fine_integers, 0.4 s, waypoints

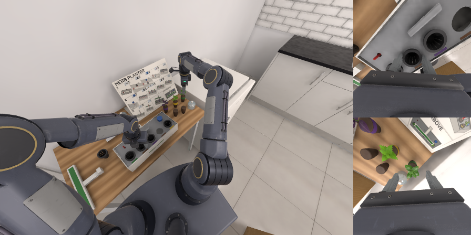R 604 -427 133, 0 0 -100, 86 -50 0, 74. L 361 3 91, 0 0 -100, -47 -88 0, 51. Base. Camera 37 -39 709, 51 -30 -81, -50 -86 0
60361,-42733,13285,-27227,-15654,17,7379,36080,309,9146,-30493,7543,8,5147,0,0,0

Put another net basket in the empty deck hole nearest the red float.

60392,-42710,13339,-27227,-15655,18,7379,36103,344,9143,-30474,7661,-36,6447,5,-7,0
